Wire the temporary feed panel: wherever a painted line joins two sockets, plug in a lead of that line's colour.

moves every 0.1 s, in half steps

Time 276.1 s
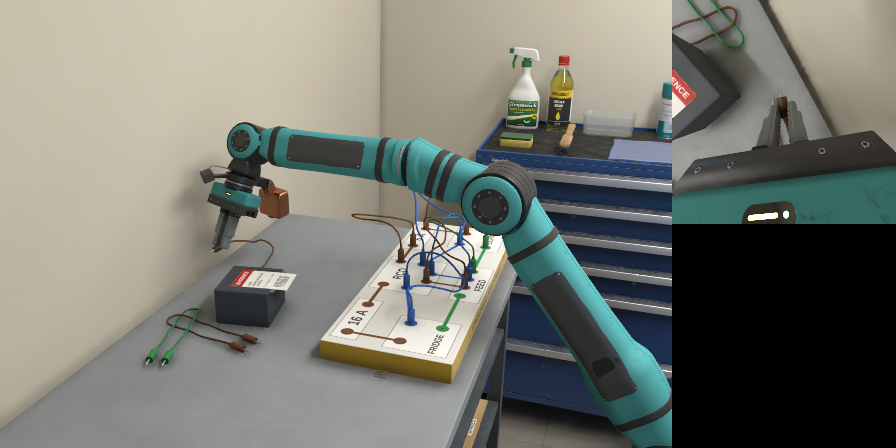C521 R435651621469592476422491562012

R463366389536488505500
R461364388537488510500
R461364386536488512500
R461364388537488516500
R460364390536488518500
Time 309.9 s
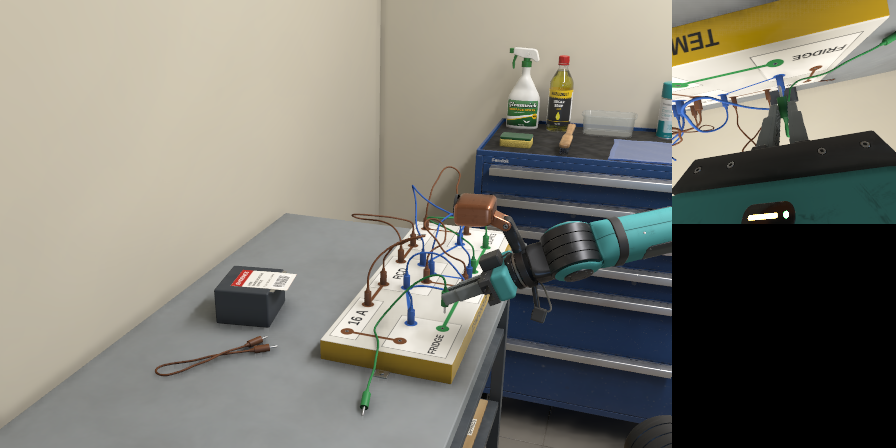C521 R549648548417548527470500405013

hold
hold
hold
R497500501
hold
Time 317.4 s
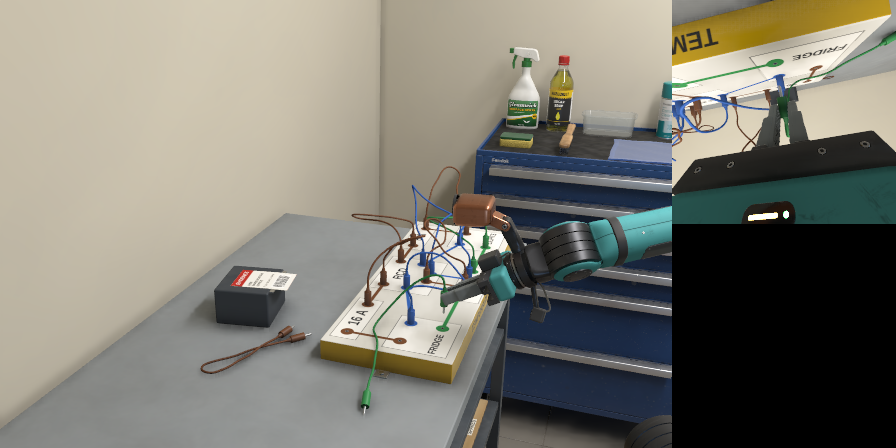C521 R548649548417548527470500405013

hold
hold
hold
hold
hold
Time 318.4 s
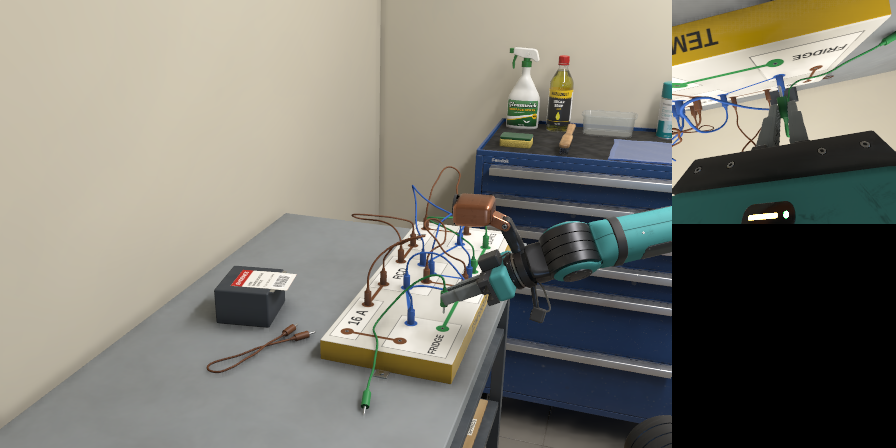C521 R548649548417548527470500405013

hold
hold
hold
hold
hold
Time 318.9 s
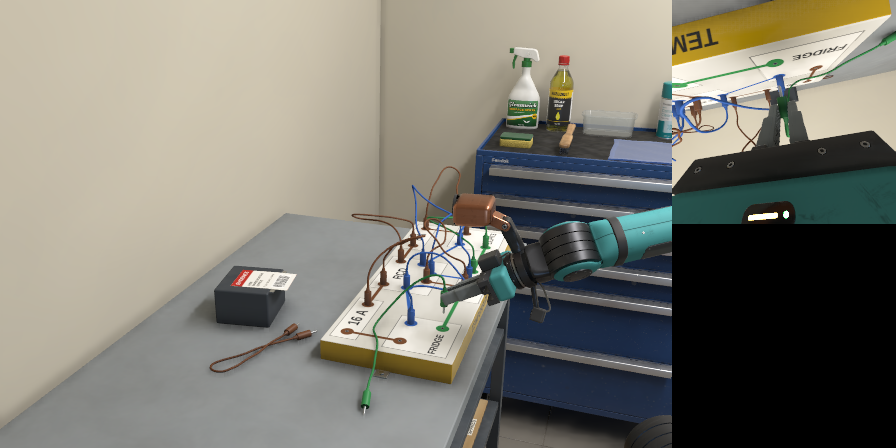C521 R548649548417548527470500405013

hold
hold
hold
hold
hold
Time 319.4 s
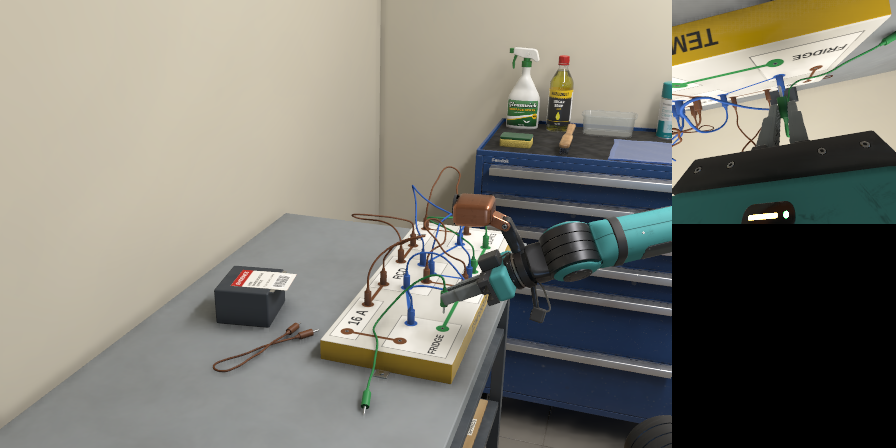C521 R548649548417548527470500405013

hold
hold
hold
hold
hold
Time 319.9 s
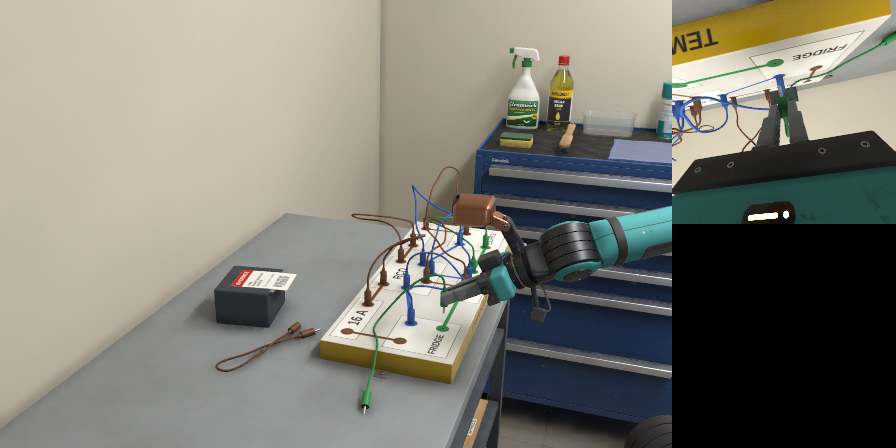C521 R548649548417548527470500405013

hold
hold
hold
hold
hold
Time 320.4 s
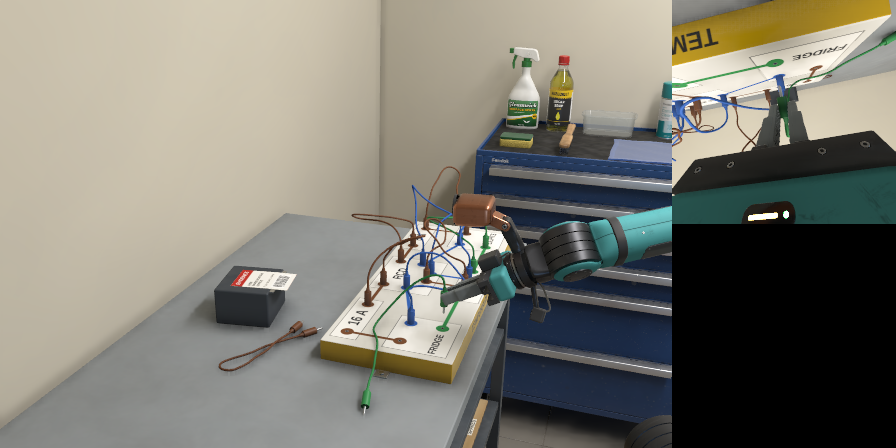C521 R548649548417548527470500405013

hold
hold
hold
hold
hold
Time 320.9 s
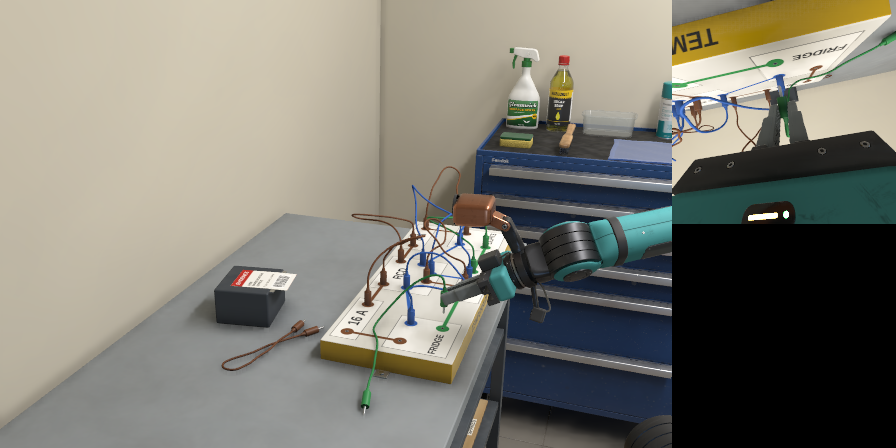C521 R548649548417548527470500405013

hold
hold
hold
hold
hold
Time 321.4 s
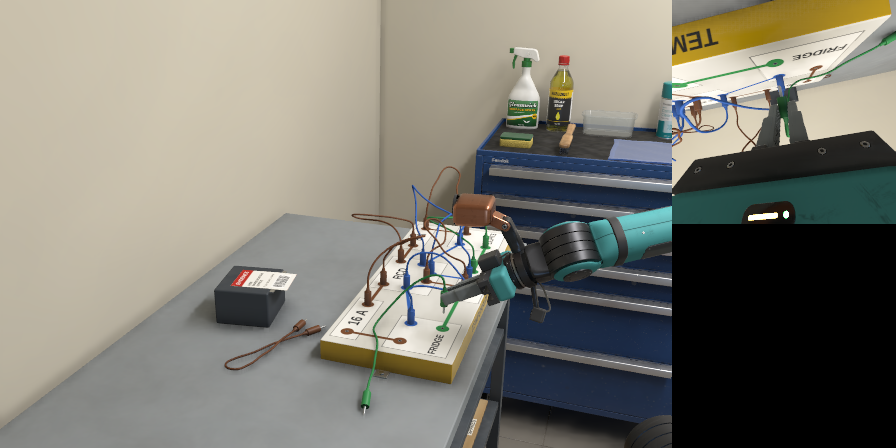C521 R548649548417548527470500405013

hold
hold
hold
hold
hold
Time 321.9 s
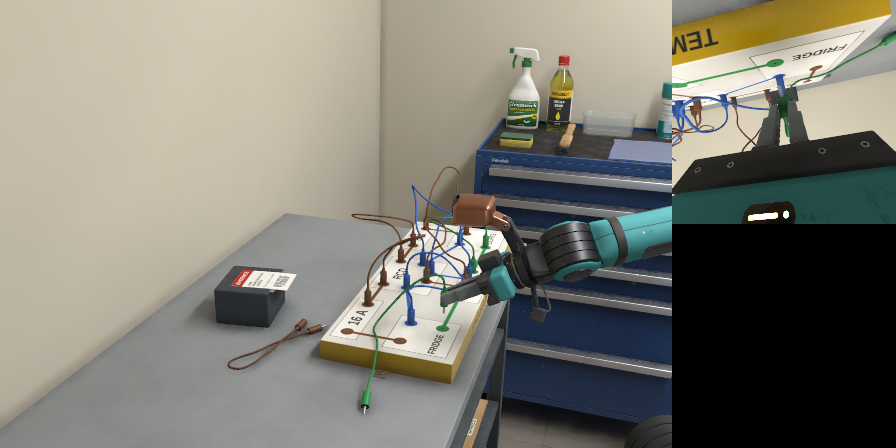C521 R548649548417548527470500405013

hold
hold
hold
hold
hold
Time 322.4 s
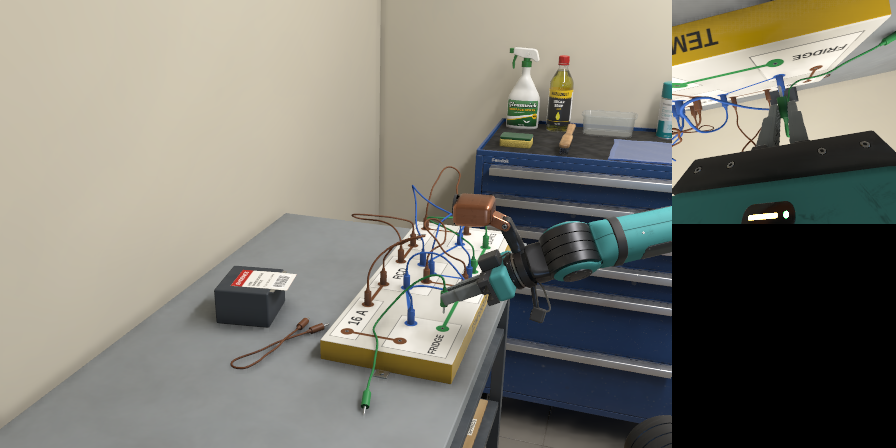C521 R548649548417548527470500405013

hold
hold
hold
hold
hold
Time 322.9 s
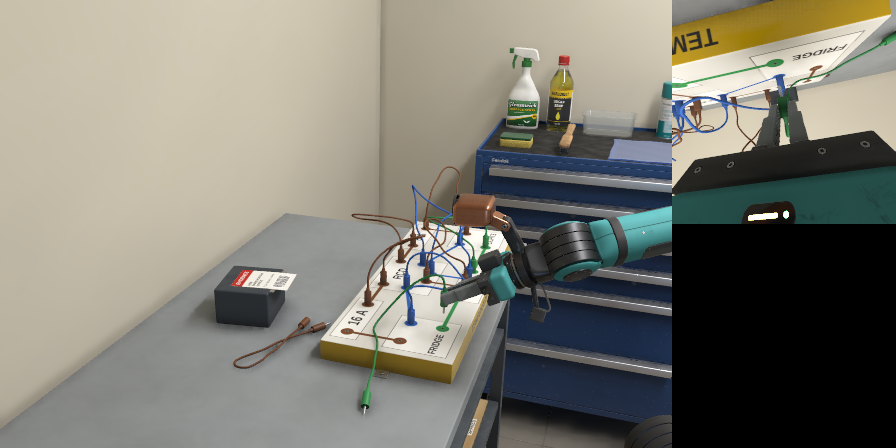C521 R548649548417548527470500405013

hold
hold
hold
hold
hold
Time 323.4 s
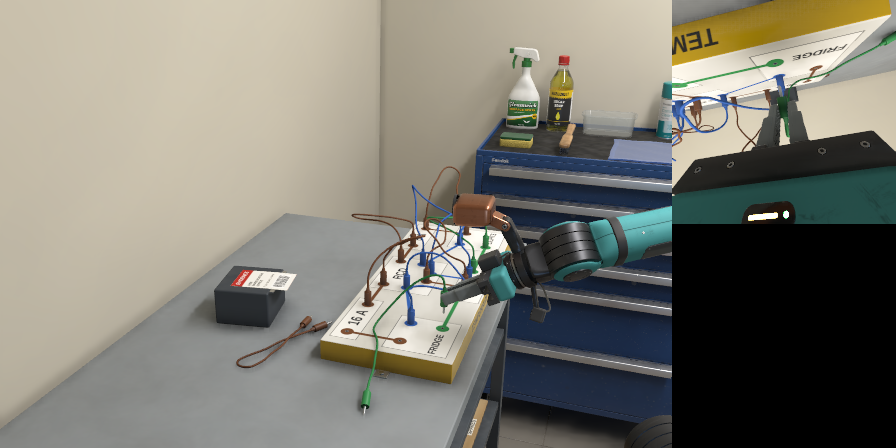C521 R548649548417548527470500405013

hold
hold
hold
hold
hold
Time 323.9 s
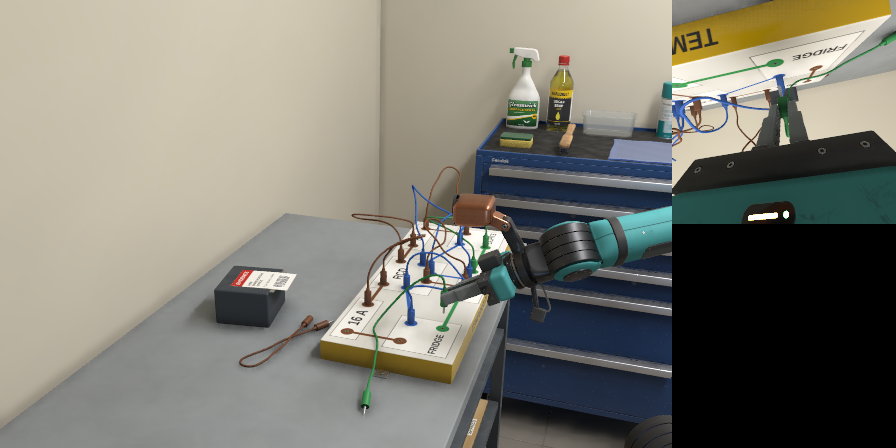C521 R548649548417548527470500405013

hold
hold
hold
hold
hold
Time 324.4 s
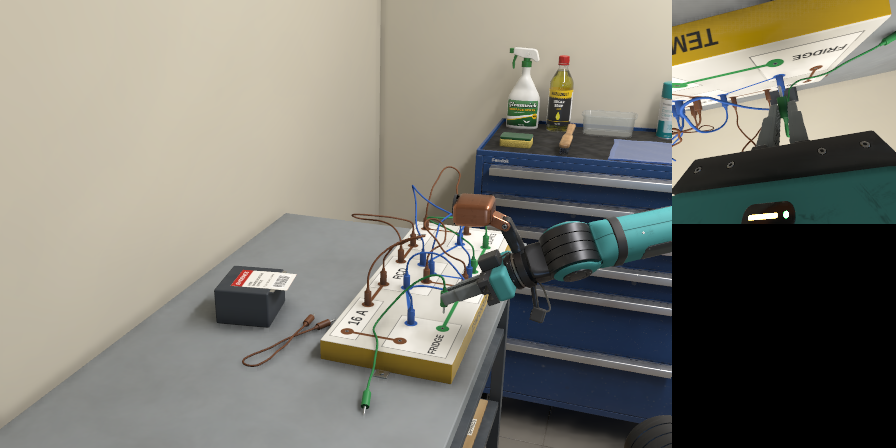C521 R548649548417548527470500405013

hold
hold
hold
hold
hold
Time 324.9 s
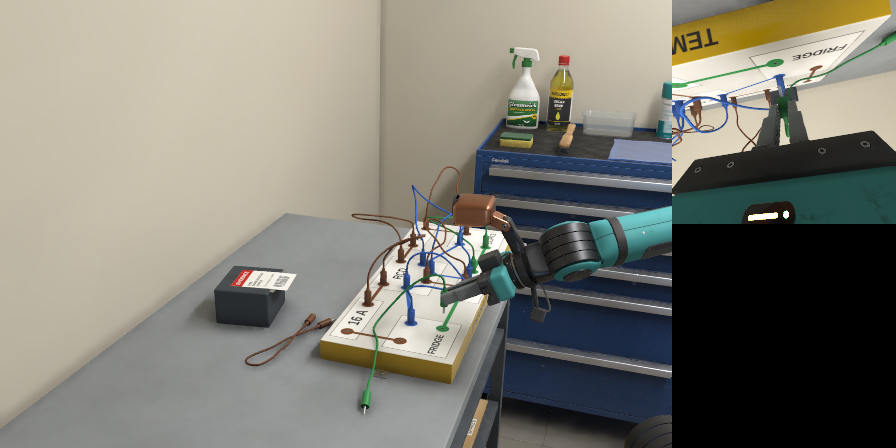C521 R548649548417548527470500405013

hold
hold
hold
hold
hold
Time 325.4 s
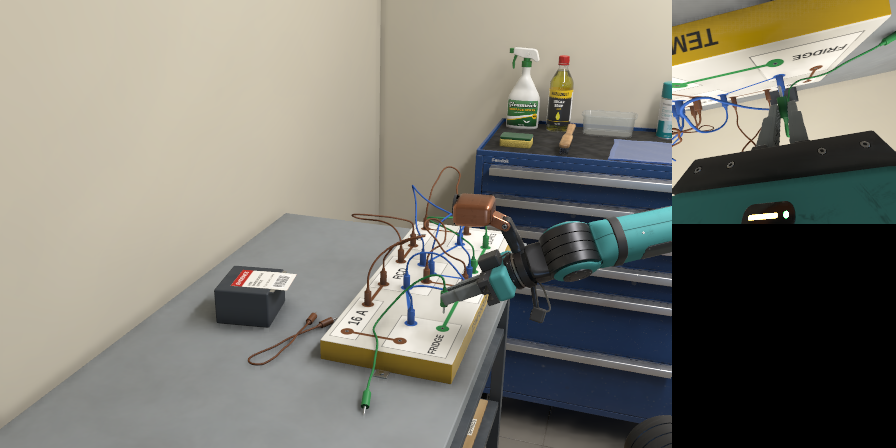C521 R548649548417548527470500405013

hold
hold
hold
hold
hold
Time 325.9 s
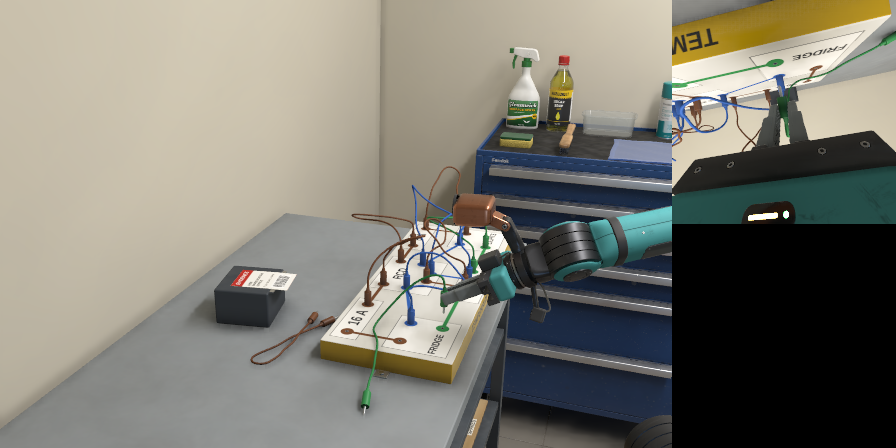C521 R548649548417548527470500405013

hold
hold
hold
hold
hold
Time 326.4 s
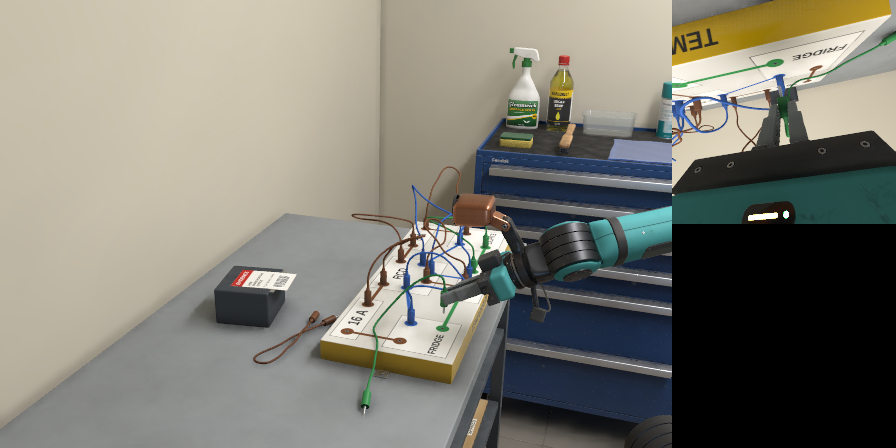C521 R548649548417548527470500405013

hold
hold
hold
hold
hold
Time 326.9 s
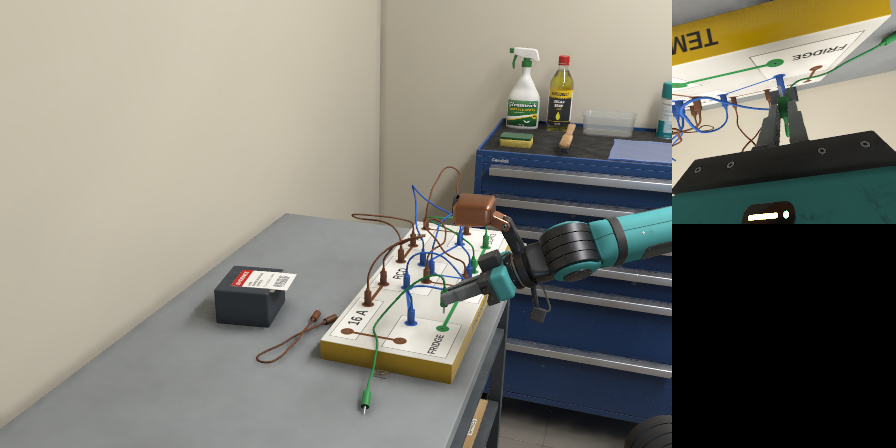C521 R548649548417548527470500405013

hold
hold
hold
hold
hold
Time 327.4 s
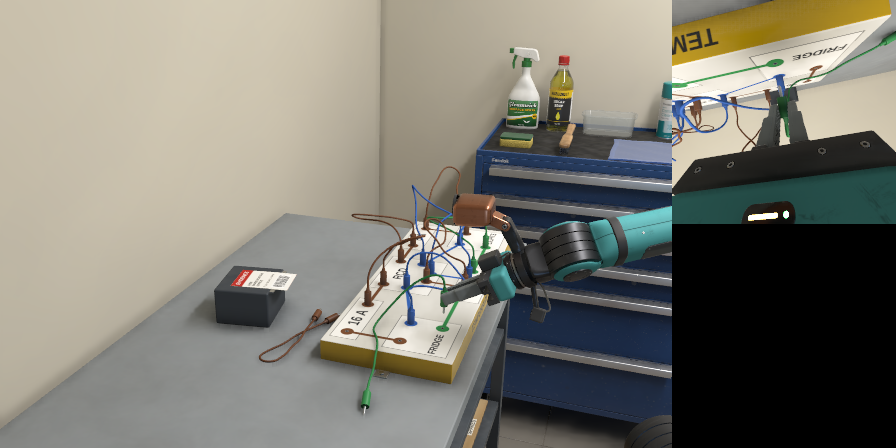C521 R548649548417548527470500405013

hold
hold
hold
hold
hold
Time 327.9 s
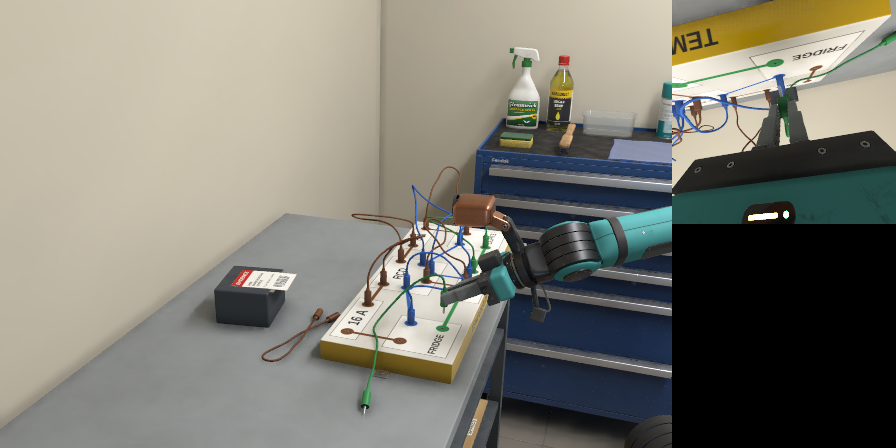C521 R548649548417548527470500405013

hold
hold
R500508500
R500518500
R499530502
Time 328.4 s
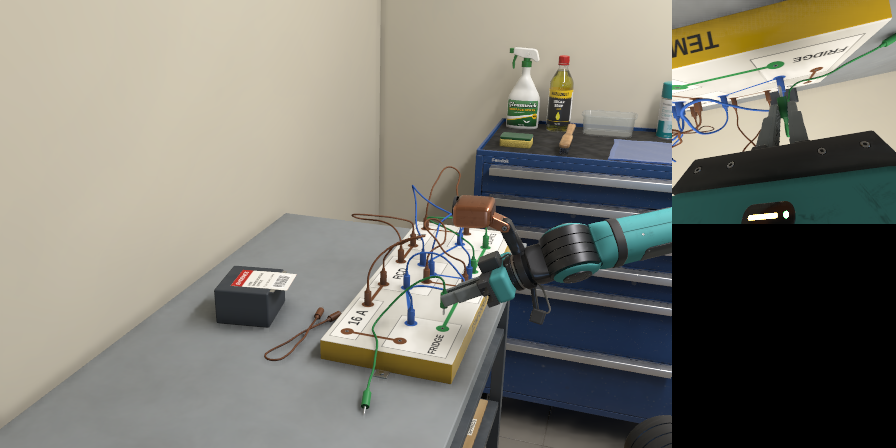C521 R548650548417548527470500405013

R499534502
R500532500
R500526500
R500518500
R500514500
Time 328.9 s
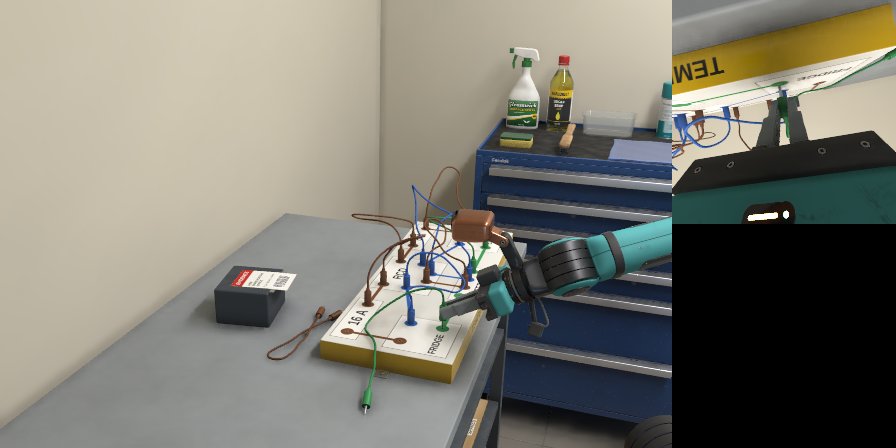C521 R548656548417548527470500405013

hold
hold
hold
hold
hold
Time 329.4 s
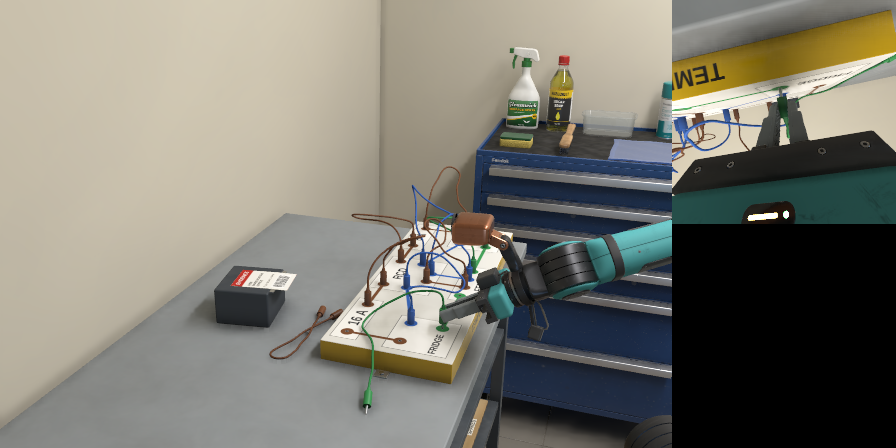C521 R548657548417548526470500405013

hold
R502504501
R502510501
R502520501
R502528501
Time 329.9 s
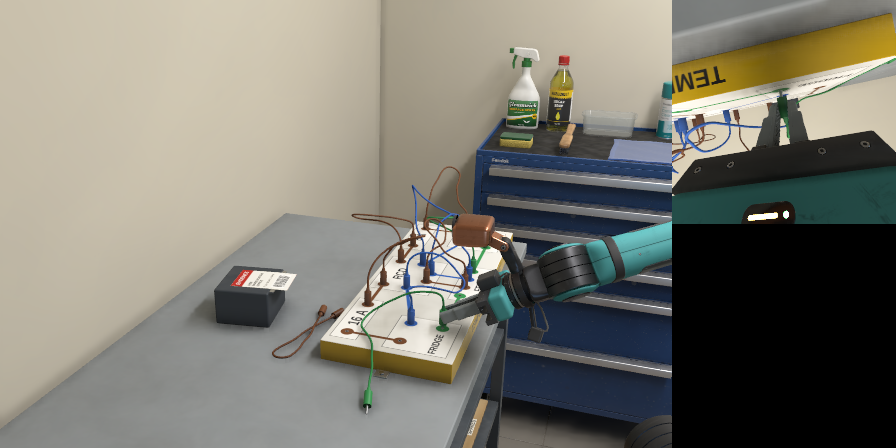C521 R548658548416548526470500405013

R502528501
R499526502
R499522502
hold
hold
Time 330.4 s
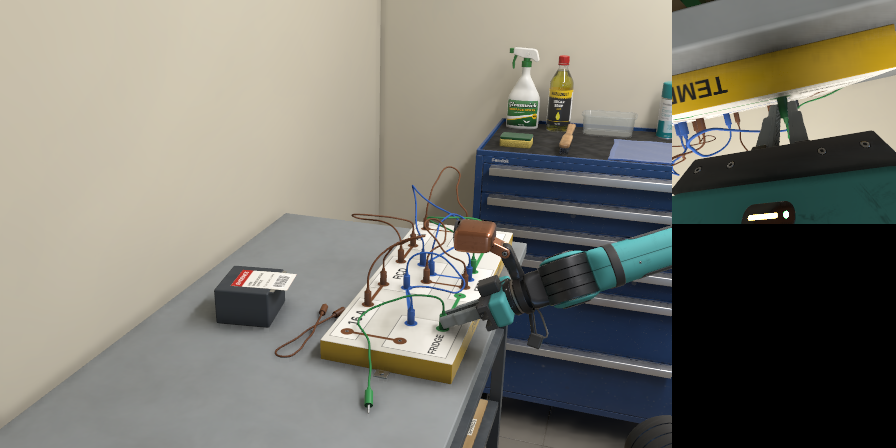C521 R548660548415546526470500405013

hold
hold
hold
hold
hold
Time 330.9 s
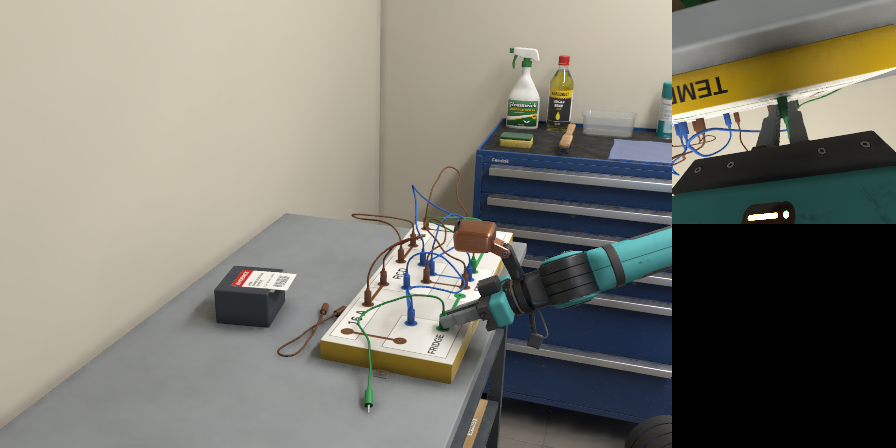C521 R548660548415546526470500405013

R499508502
R499498502499502496514
R500496500
R500494500
hold
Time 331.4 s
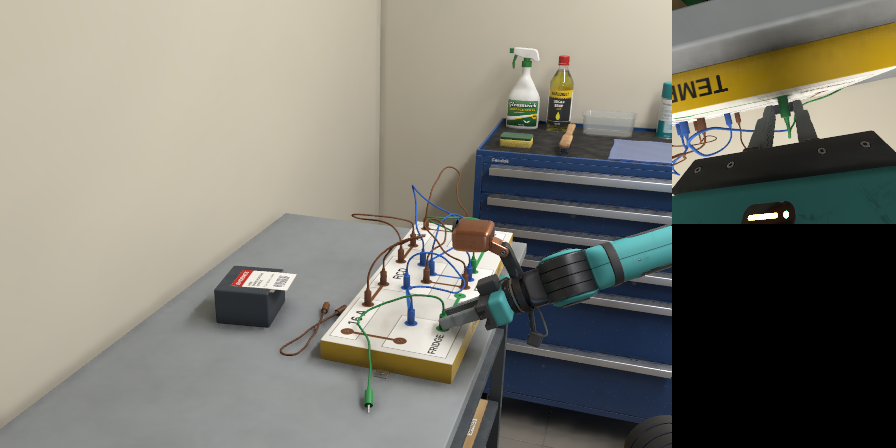C521 R548660548416548527469500405027

hold
hold
hold
hold
hold
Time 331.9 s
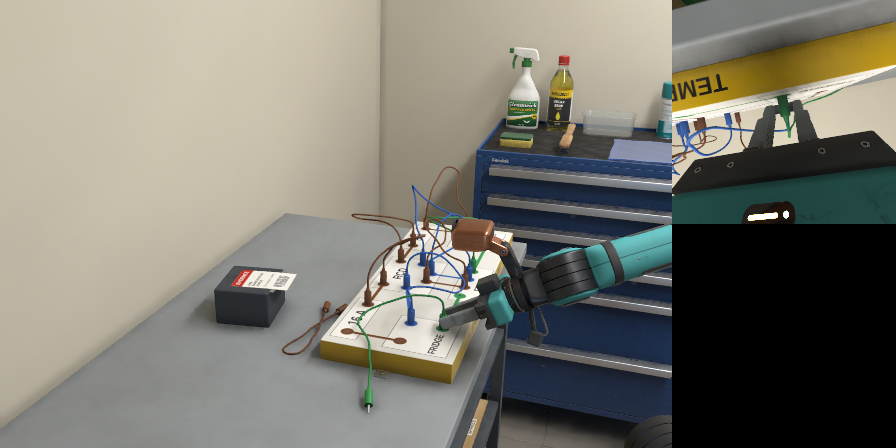C521 R548660548417548527469500405027

hold
hold
hold
hold
hold
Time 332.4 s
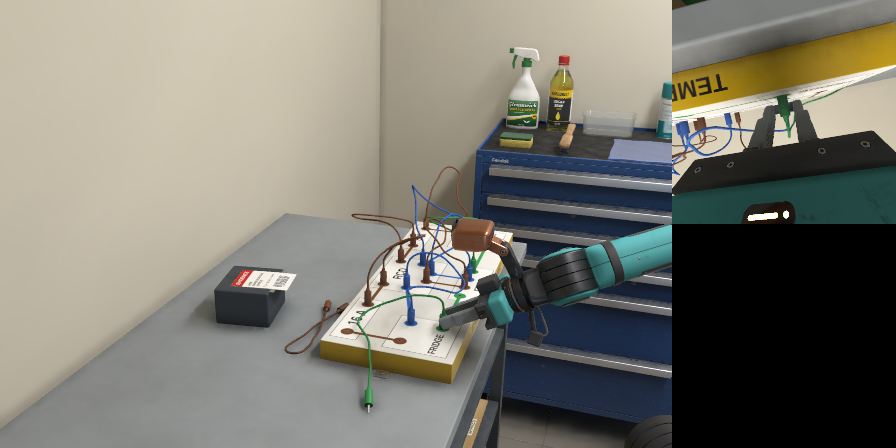C521 R548660548417548527469500405027

hold
hold
hold
hold
hold
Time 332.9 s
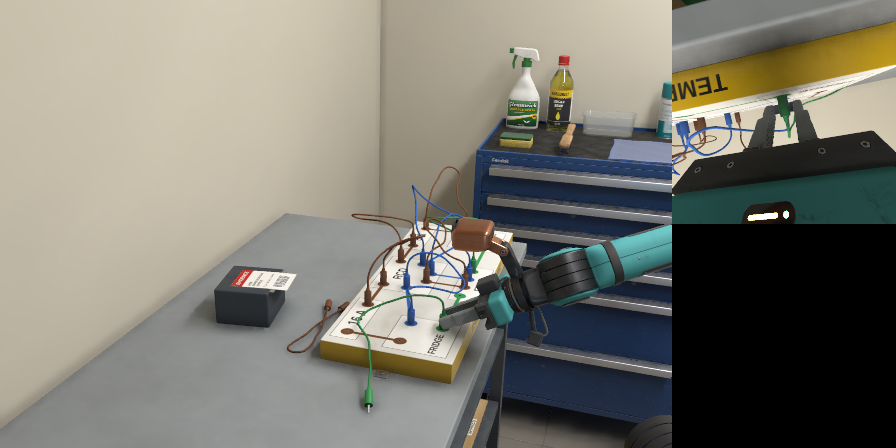C521 R548660548417548527469500405027

R507494498
R514486496
R525470494499502497500
R533454490497506495500
R533430488494514485500
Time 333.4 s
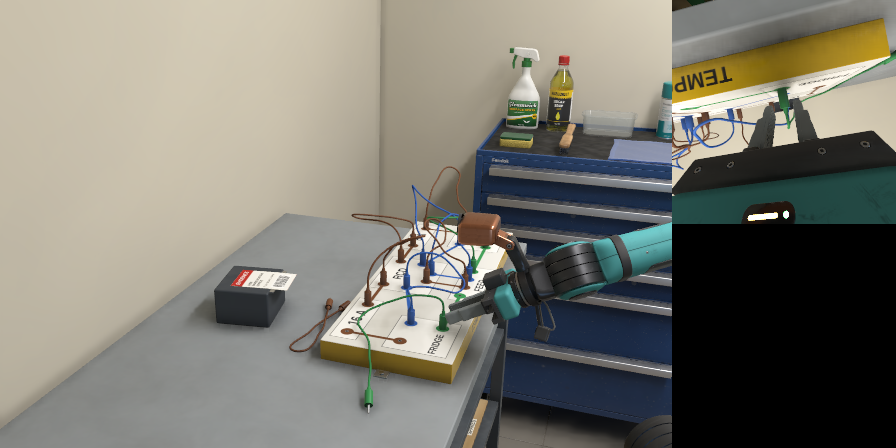C521 R552656547418549528468500405027

R531406489490524478500
R521382492485534468500
R511366493479542462500
R497364489474548458500
R483374480470552457500
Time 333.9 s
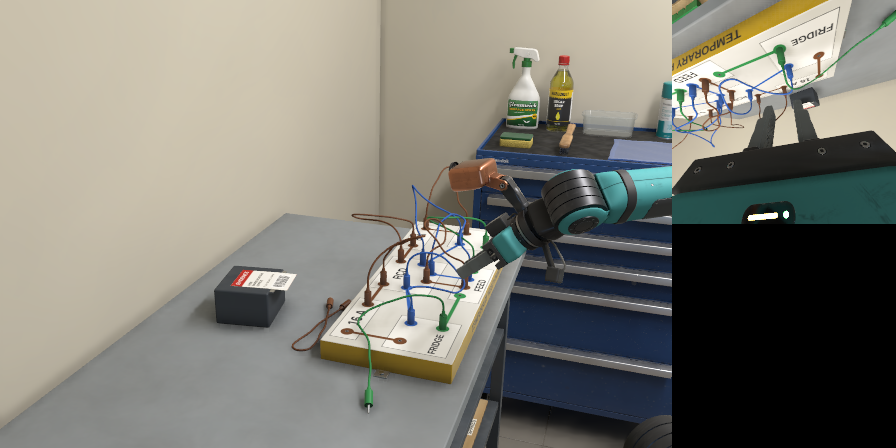C521 R556634546436567538449499414027

R460400462467554460500
R438430444464554461500
R419472425461554464500
R408506415460554468500
R404542414457554471500
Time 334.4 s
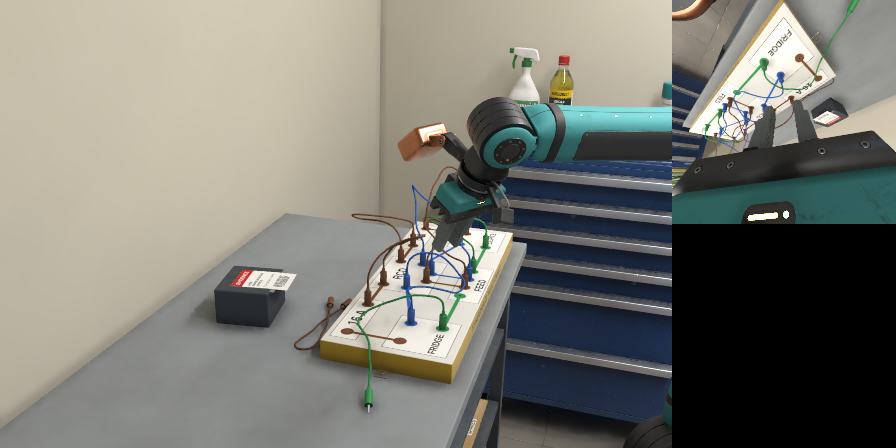C521 R544619533477592533417499444027

R407566417454552474500
R414586423452552480500
R421598426451552484500
R424604429449552488500
R426606432448552491500
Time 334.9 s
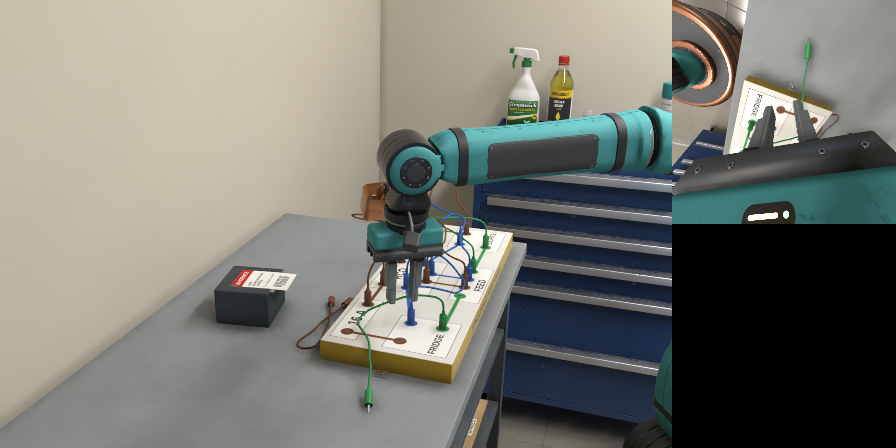C521 R525637516499600502402500480027

R431602440453546495500
R441594449460540500500
R459582464472528501500
R475566479482518503500
R489548490
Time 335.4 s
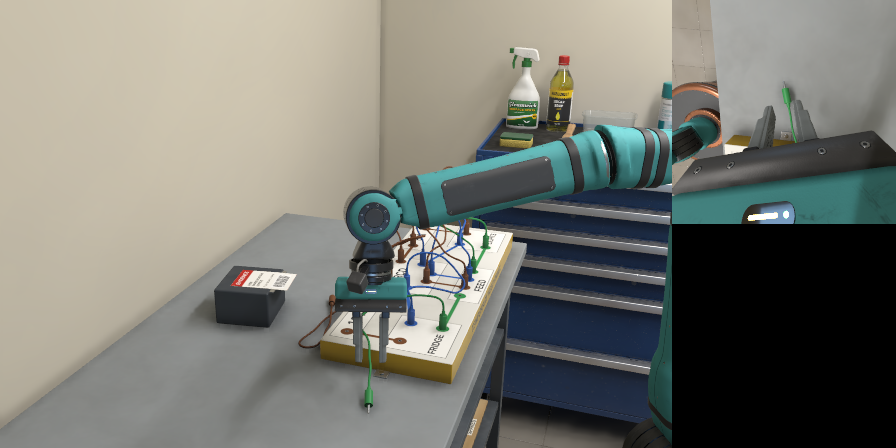C521 R513657505499597476400501507027

R497530497497504501500
R500516500
hold
hold
hold
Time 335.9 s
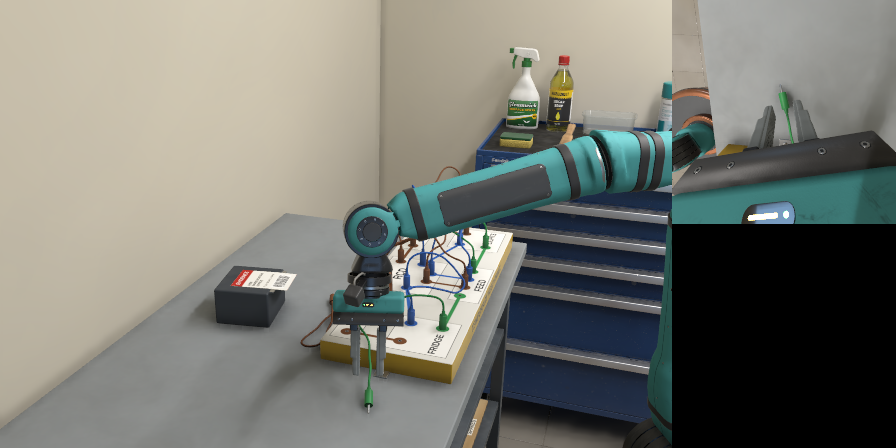C521 R512661505498597475400500509027

hold
hold
R504496501
hold
hold
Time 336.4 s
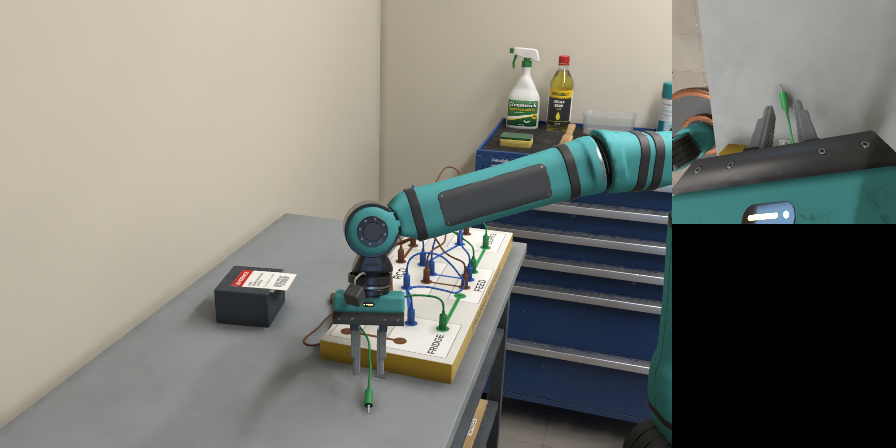C521 R513661505498597475400500509027

hold
hold
hold
hold
hold
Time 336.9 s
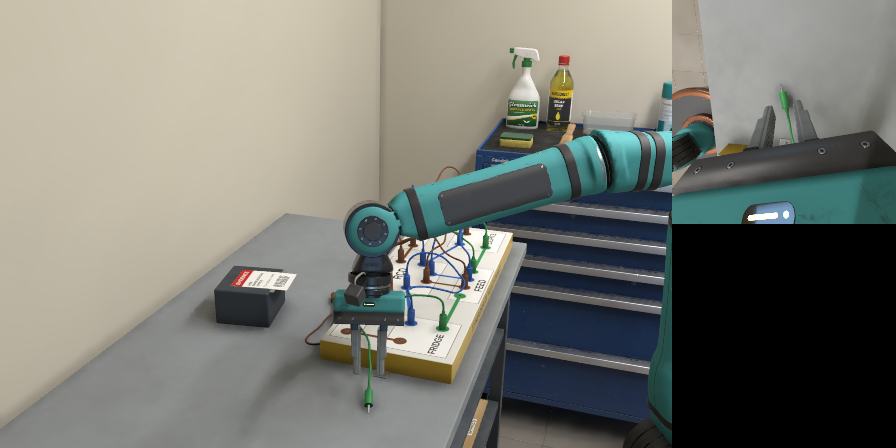C521 R513661505498597475400500509027

hold
hold
hold
hold
hold
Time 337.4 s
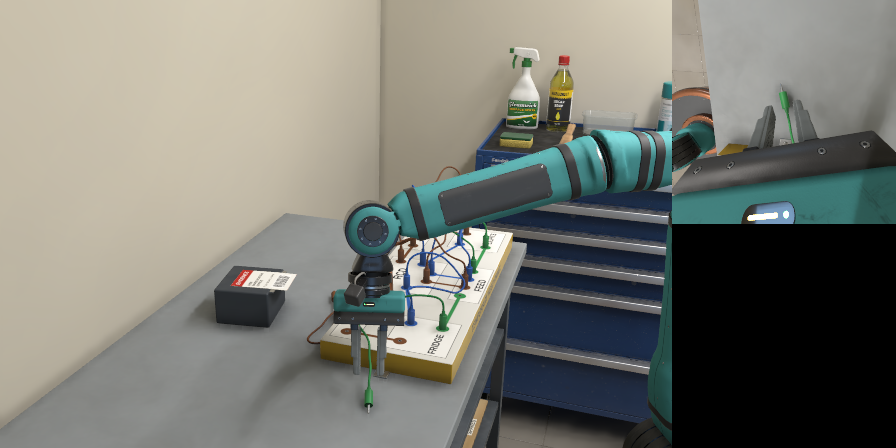C521 R513661505498597475400500509027

hold
hold
hold
R503514499502498501500
R503530499506496500500
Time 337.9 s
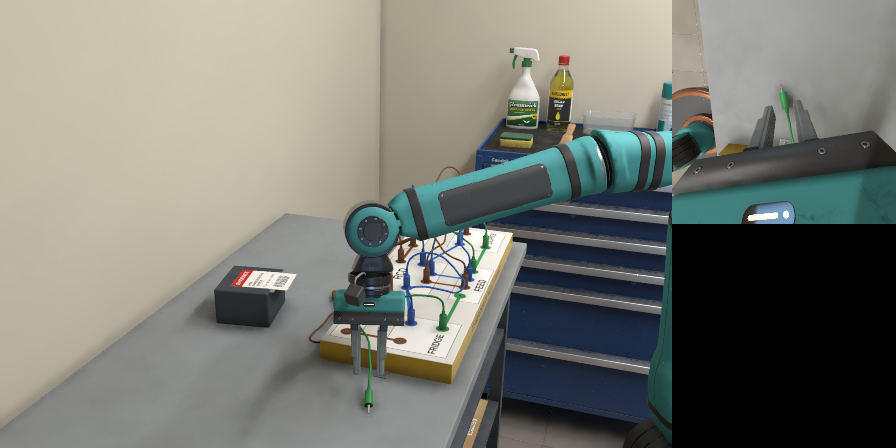C521 R513661505498597475400500509027

R503548497508494501500
R503556497508494501500
R503546499
R502530501
R502514501
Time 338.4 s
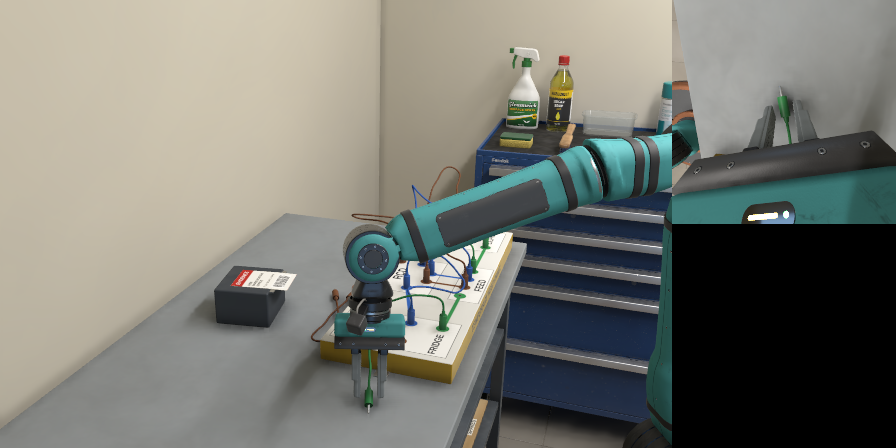C521 R513671505499598479400500505027

hold
hold
hold
R502498501500500500474
hold
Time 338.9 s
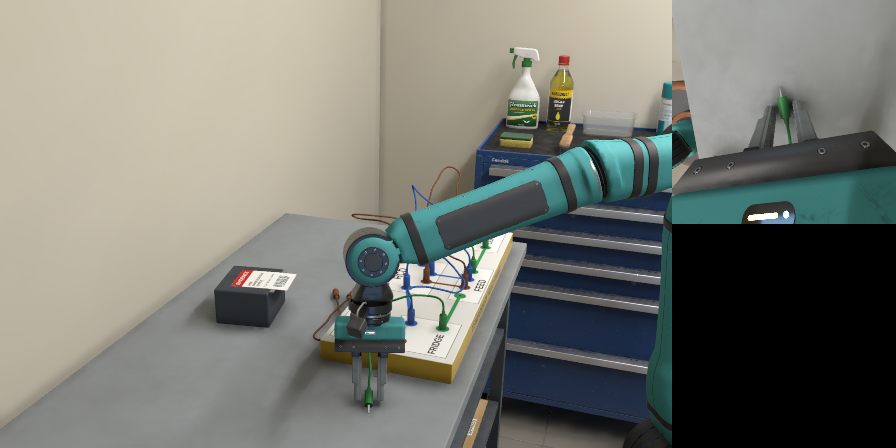C521 R513672505499598479400500505016

hold
hold
hold
hold
hold
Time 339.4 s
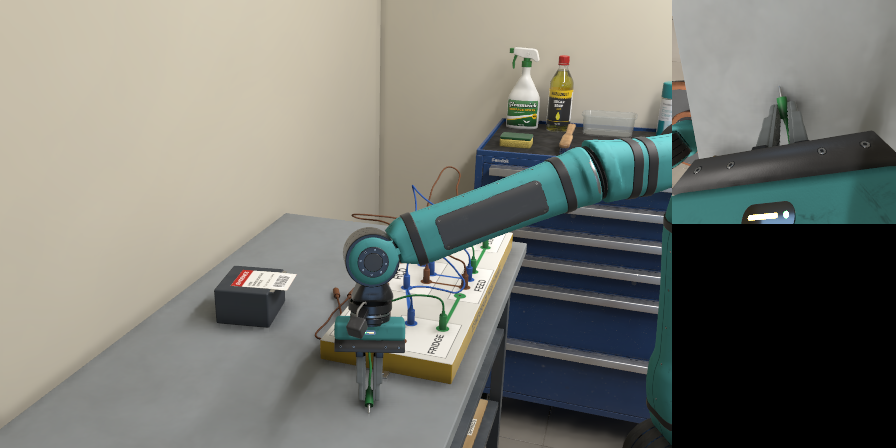C521 R513672505499598479400500505012

hold
hold
R501490503
R504480506502500501500
R510460514506500500500
